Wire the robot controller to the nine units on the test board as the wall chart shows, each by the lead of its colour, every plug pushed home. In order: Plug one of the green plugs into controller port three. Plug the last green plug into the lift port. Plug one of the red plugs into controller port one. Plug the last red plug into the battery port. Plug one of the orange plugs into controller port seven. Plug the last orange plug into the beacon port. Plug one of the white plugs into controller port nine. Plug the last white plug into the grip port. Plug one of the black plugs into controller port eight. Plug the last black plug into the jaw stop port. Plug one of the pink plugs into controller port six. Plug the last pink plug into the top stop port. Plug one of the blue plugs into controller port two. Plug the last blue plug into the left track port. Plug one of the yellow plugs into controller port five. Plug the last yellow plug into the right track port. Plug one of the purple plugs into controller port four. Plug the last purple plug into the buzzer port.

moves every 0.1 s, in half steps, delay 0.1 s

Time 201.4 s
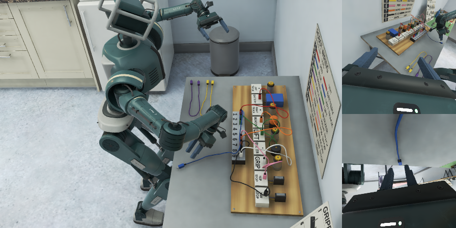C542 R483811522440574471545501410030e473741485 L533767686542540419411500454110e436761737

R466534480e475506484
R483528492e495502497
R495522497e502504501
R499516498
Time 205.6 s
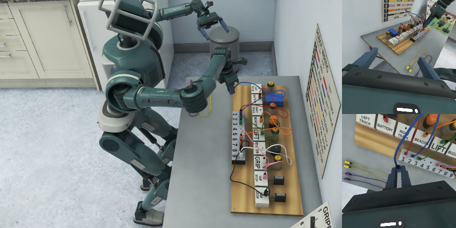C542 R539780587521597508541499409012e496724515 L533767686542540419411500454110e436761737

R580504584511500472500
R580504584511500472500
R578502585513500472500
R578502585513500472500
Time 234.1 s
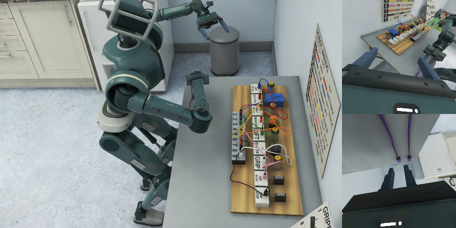C542 R502809646504567575400500505027e499767531 L533767686542540419411500454110e436761737

R499504504500498500503
R500520533502494499500
R504536561502490499495
R501540560499492498500
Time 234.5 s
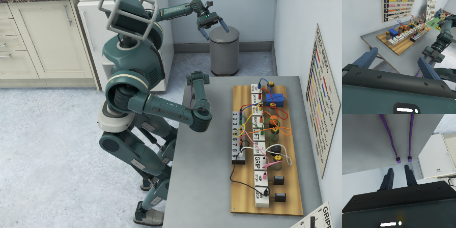C542 R502812650501566575400500502030e499768533 L533767686542540419411500454110e436761737

R500532539
R500528516
R502524506
R501514502
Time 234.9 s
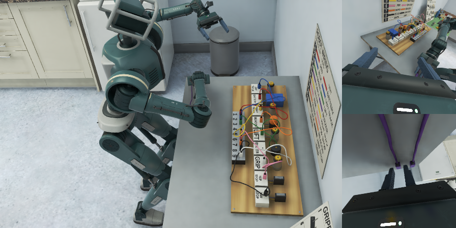C542 R503819657500566575400501499025e499772543 L533767686542540419411500454110e436761737

R500508500
hold
hold
hold
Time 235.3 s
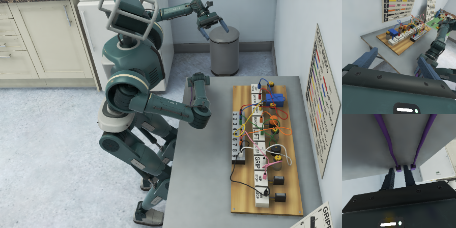C542 R503820657500566575400501499025e499773543 L533767686542540419411500454110e436761737

R500500500500500500475
hold
hold
hold
hold
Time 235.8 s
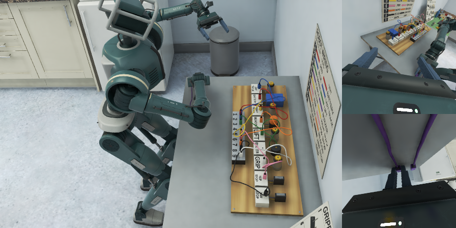C542 R503820657500566575400501499012e499773543 L533767686542540419411500454110e436761737

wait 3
R500478500498498499500e509478504
R501456498495494495500e518458506
R505434488487488489500
R510426475479482483500
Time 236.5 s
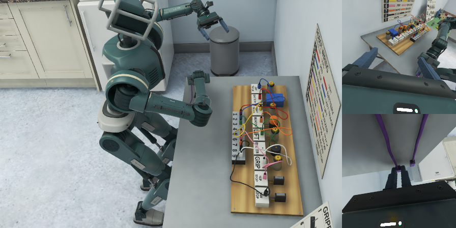C542 R503814657500568573400504496012e502766544 L533767686542540419411500454110e436761737

R519422454474478478500
R526426435471476475500
R534430425471474475500
R533432421471474475500
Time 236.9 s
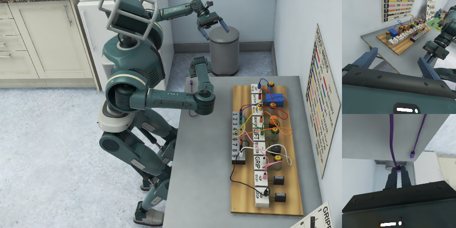C542 R506800649501579561403516482012e505751541 L533767686542540419411500454110e436761737

R534434419471474475500
R534436419471474475500
R533446413471474475500
R531458405471474475500
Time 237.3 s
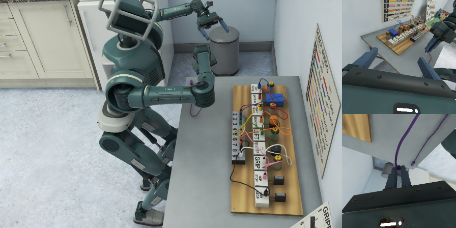C542 R513786632507589544412527460012e504735534 L533767686542540419411500454110e436761737

R526478396471476475500
R521496391471476475500
R518508390469474475500e472470441
R518510390469474475500
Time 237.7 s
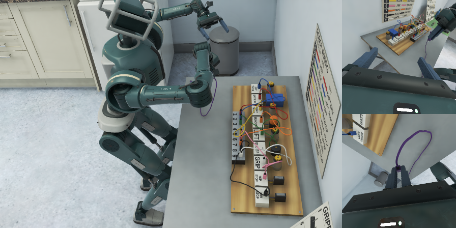C542 R518781611518595527427531439012e500726523 L533767686542540419411500454110e436761737

R517510392471476475500
R518512388470476473500
R523512391471476475500
R530512395471476475500
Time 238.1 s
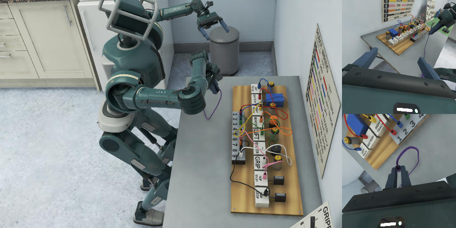C542 R521783588532594511446528421012e493722509 L533767686542540419411500454110e436761737

R548512407471476475500
R565512417471474475500e470498464
R581516429471476475500
R581520439471476475500
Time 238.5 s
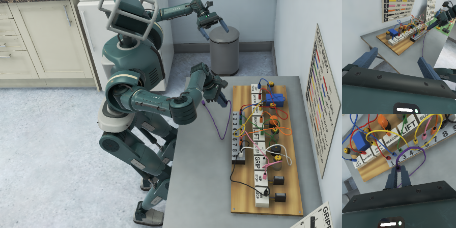C542 R530786568548588499466518408012e485723499 L533767686542540419411500454110e436761737

R561536457475480478500
R539548469480482480500
R518552481486486485500
R506546490489490489500
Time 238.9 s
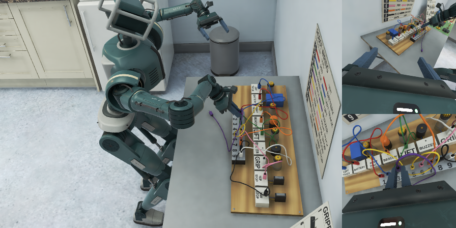C542 R543792558562578493482505402012e484727496 L533767686542540419411500454110e436761737

R499538496
R498530499498498499500
R499516498
hold
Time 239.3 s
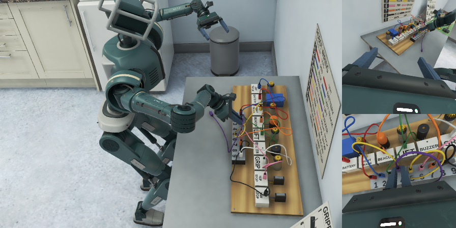C542 R544801557566574491487500401012e485731496 L533767686542540419411500454110e436761737

hold
hold
R492502502
R486504504
R483506505
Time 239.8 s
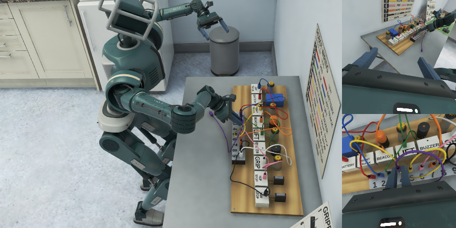C542 R543801557566575492487500401012e485732496 L533767686542540419411500454110e436761737

R483506505501502502500
R488514501
R496518499
R496514491
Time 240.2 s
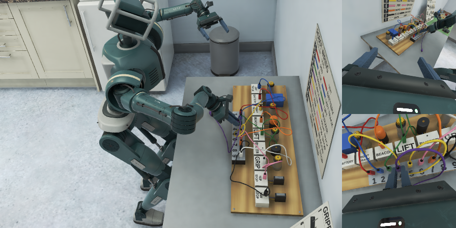C542 R540804557565575491486500401012e485734496 L533767686542540419411500454110e436761737

R493506481
R494500477
R496500478
R499500480
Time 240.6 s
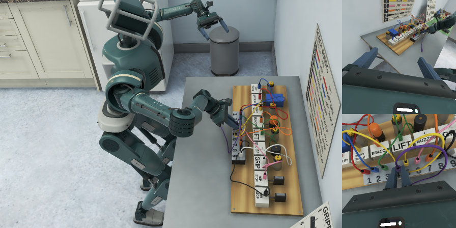C542 R539805554565575491487500401012e483734494 L533767686542540419411500454110e436761737

R499500480
R498500486
R499500496
R506498509
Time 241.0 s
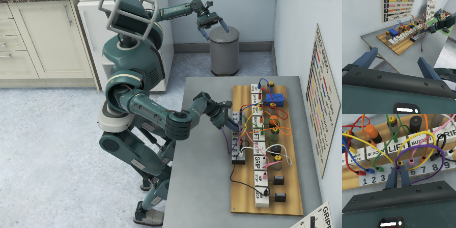C542 R539805551565575491487500401012e480734491 L533767686542540419411500454110e436761737

R513498517
R516498521
R516498521
R516498521e517496518
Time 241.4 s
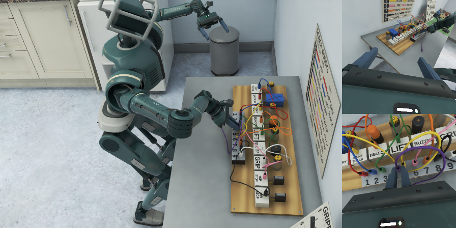C542 R541805553565575491486500401012e483734494 L533767686542540419411500454110e436761737

R513498519e517492518 Le498496501
R507498513
hold
hold
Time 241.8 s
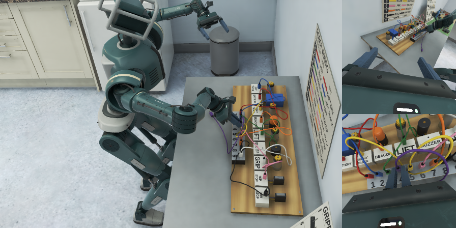C542 R543804557565575491486500401012e486733497 L533767686542540419411500454110e436761737

hold
R500500500499498498500
R500502500
R500506500
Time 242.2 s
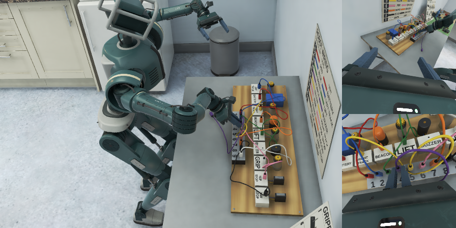C542 R543804557566575492487500401012e486733497 L533767686542540419411500454110e436761737

R502510499
R500512500
R500512500
hold
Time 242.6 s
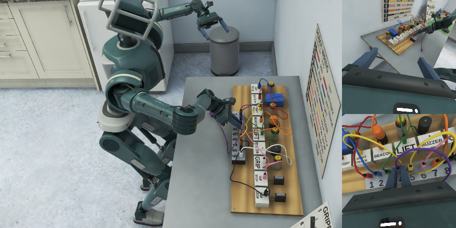C542 R543806557566574492487500401012e486734497 L533767686542540419411500454110e436761737

R500506500
hold
hold
R500514500
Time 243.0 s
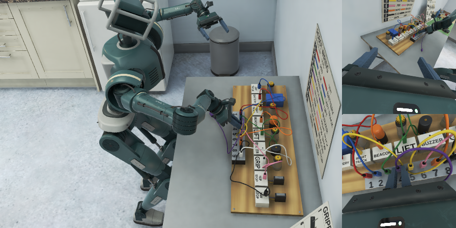C542 R543807557566574491487500401012e486735497 L533767686542540419411500454110e436761737

R500522500
R500526500
R500528500
hold
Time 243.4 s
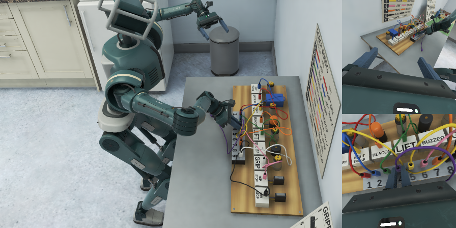C542 R543809557567574491487500401012e487736498 L533767686542540419411500454110e436761737

R500518500
R500508500
R500500500
R500498500
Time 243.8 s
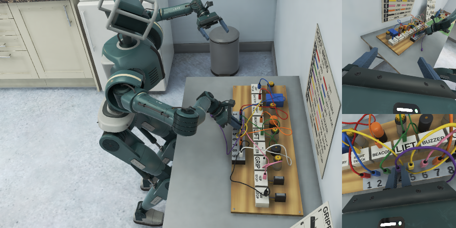C542 R543809557567574491487500401012e487736498 L533767686542540419411500454110e436761737

hold
hold
hold
R498498501500500500515
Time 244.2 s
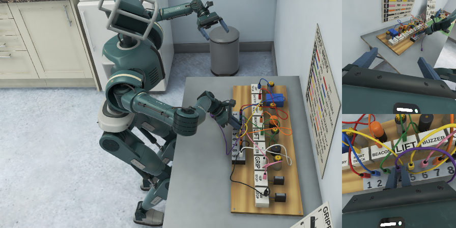C542 R543809557566575491487500401012e487736497 L533767686542540419411500454110e436761737

R498498501500500500511
hold
hold
hold
R496494499
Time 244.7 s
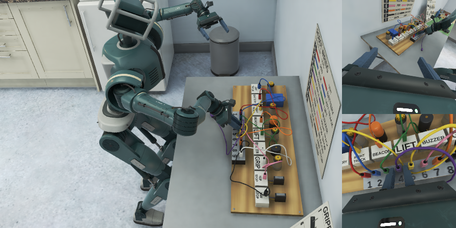C542 R543808557566575492487500401023e487736497 L533767686542540419411500454110e436761737

R488482501
R480466503
R474454503501500502504
R474456503506506507500
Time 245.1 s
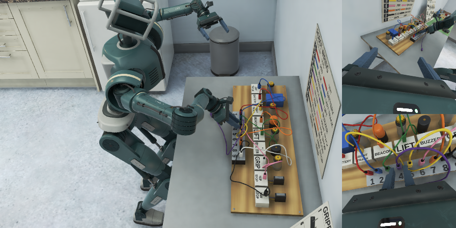C542 R540804557566575492487500401023e486734496 L533767686542540419411500454110e436761737

R478464502515512517500
R482468503521518525500
R480464503527522530500
R475462509530526536500
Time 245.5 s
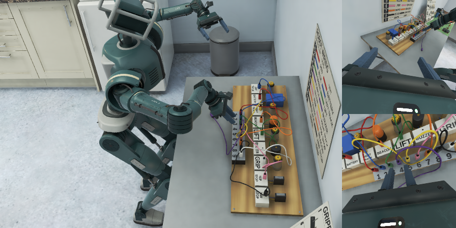C542 R536796558555583495477509403027e482729494 L533767686542540419411500454110e436761737

R471464514533528539500e485482491
R467474523535530540500e490488494
R466490534535530538500
R467506540533528539500
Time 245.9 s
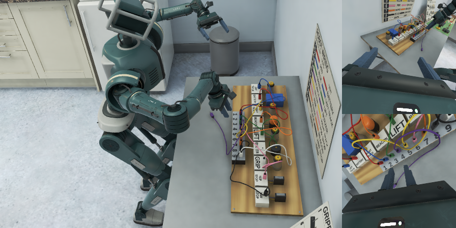C542 R530789561531595508454522414027e479725492 L533767686542540419411500454110e436761737

R470516543534528541500
R472522544535530540500
R474524544535530538500
R474524542535528538500
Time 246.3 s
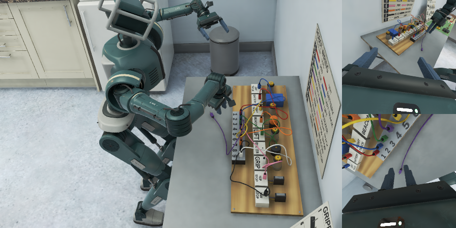C542 R524792570508596527431525432027e481730492 L533767686542540419411500454110e436761737

R474526542535528540500
R477532537535528538500
R480538532535530538500e492550492
R485540521532528537500e487546489
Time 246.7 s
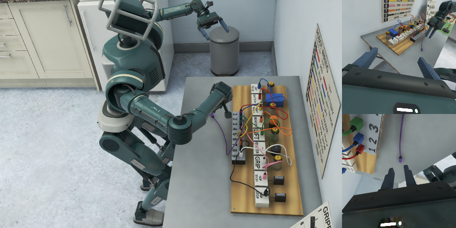C542 R519798578490585551413517454027e481739492 L533767686542540419411500454110e436761737

R492540510530524534500
R497540503526520528500
R498536499520518522500
R497526497512512513500
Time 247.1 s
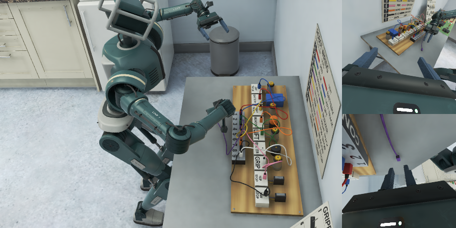C542 R517807580482570569404504472027e478749490 L533767686542540419411500454110e436761737

R499512498505504505500
hold
hold
R498504507500498500503
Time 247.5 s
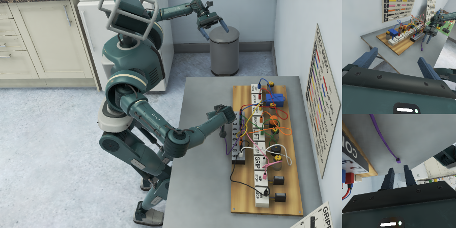C542 R517809580482566573403501475027e477753489 L533767686542540419411500454110e436761737

R492518541498490501500
R486534572498480501497
R485538568
R490534540500494500500
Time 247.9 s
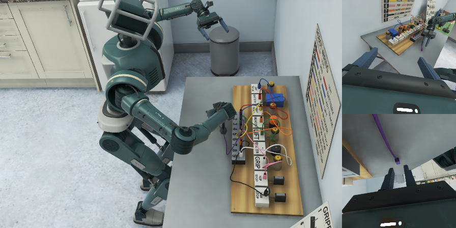C542 R515814590475567570406500467025e482756495 L533767686542540419411500454110e436761737

R494528516
R498522507
R501514502
R500508500
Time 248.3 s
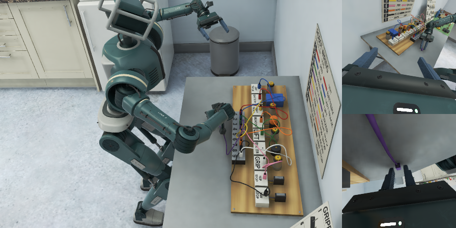C542 R514819593475567570406500466025e485760499 L533767686542540419411500454110e436761737

hold
hold
R500500500500500500475
hold
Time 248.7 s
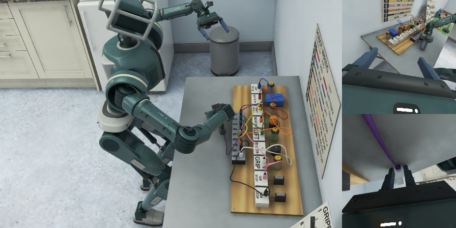C542 R514820593475567570406500466024e485760499 L533767686542540419411500454110e436761737

hold
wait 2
R500504500
R500508500
hold
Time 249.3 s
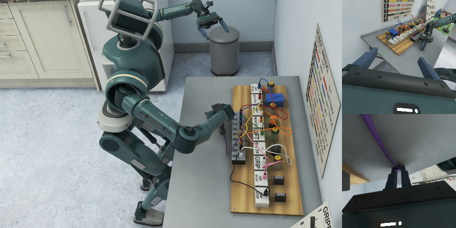C542 R514820593475567570406501466012e485760499 L533767686542540419411500454110e436761737

hold
R502488499495500497500
R504466499492496494500
R511438493486492485500e514436496
R516424483478488479500e516418500
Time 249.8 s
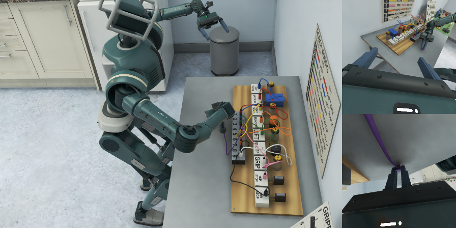C542 R514817593476569568406502465012e486758499 L533767686542540419411500454110e436761737

R530420463472484472500
R540424446470482471500
R549430433468482471500
R550432431468482471500
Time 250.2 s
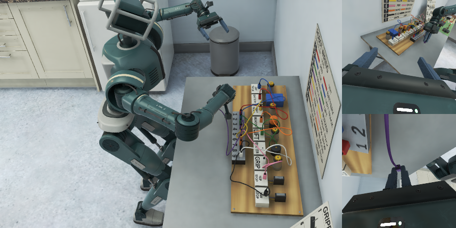C542 R520801586483584552412511454012e487741498 L533767686542540419411500454110e436761737

R552434430467482469500
R553434428467482469500
R555444426467482469500
R556456421467482469500
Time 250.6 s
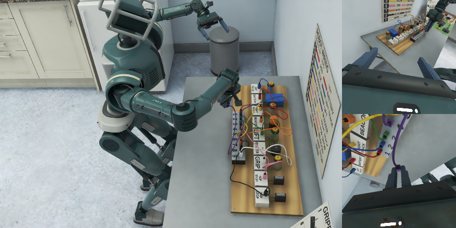C542 R531787571498595530422517440012e486729498 L533767686542540419411500454110e436761737

R561472416469482469500
R563484411469482469500e483476490
R562496407467482469500
R563498409467482469500
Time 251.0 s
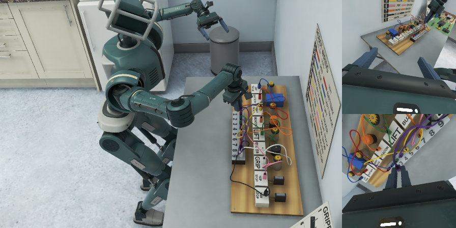C542 R543781554516598508434517427012e483723496 L533767686542540419411500454110e436761737

R565502408467484469500
R565506408469484469500
R558526414469482469500
R547548428469482469500
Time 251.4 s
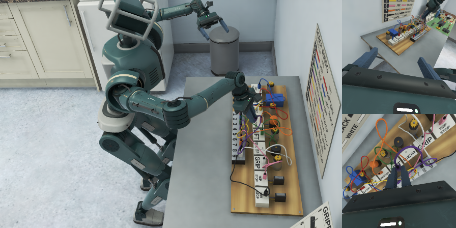C542 R556781535537592489447512416012e479722493 L533767686542540419411500454110e436761737

R529572453469482469500
R511584479473486474500
R499578496481490482500
R497564503491492488500
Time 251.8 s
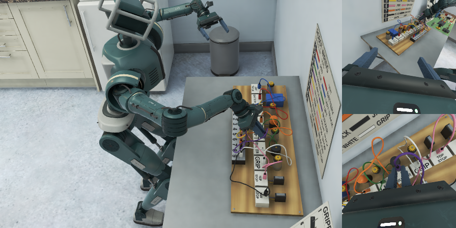C542 R562794524557579476459502409012e478729490 L533767686542540419411500454110e436761737

R500542506497496495500
R500522508
R501510510
R500508506
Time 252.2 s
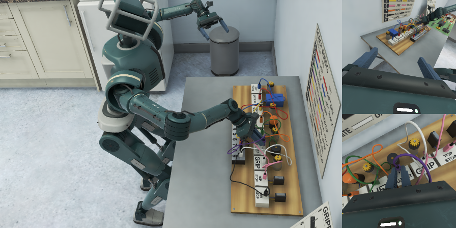C542 R562803525562575474462500408012e480734491 L533767686542540419411500454110e436761737

hold
hold
hold
hold
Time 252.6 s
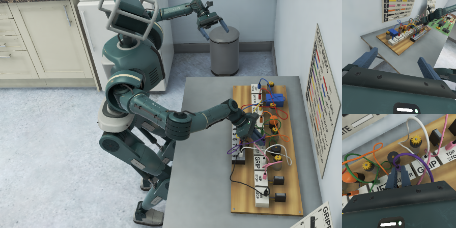C542 R562804526561575474462500408012e480734491 L533767686542540419411500454110e436761737

R498504501
R498510501
R499514502
R501512502
R500512500e503496503
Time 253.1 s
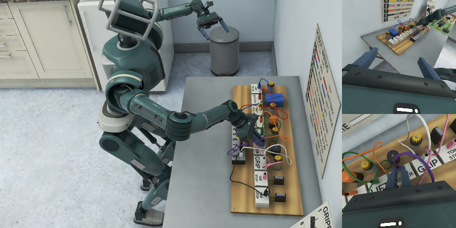C542 R562806526561575474462500408012e481735491 L533767686542540419411500454110e436761737

R500512500e503496503
Re502504501
R500510500501500502500
hold
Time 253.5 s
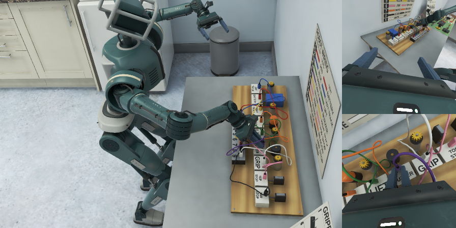C542 R562807526561575474462500408012e481735492 L533767686542540419411500454110e436761737

hold
hold
R500516500
R500524500
R500528500
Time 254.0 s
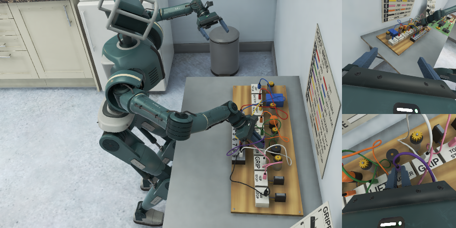C542 R562808526561575475462500408012e481735492 L533767686542540419411500454110e436761737

R502528499
R502524499
R502518499
R500508500
